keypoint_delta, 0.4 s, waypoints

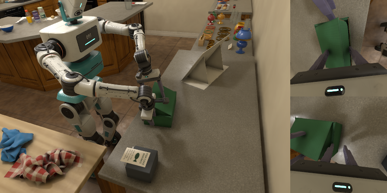R -7 703 755, 10 92 39, -21 40 -89, 41. L 15 667 905, 25 97 -6, -94 26 23, 86. Base. Camera 781, -4 59 81, 100 7 0

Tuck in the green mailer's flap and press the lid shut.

R501511501496506491498500498 L493511501472495508485514505 B500500500
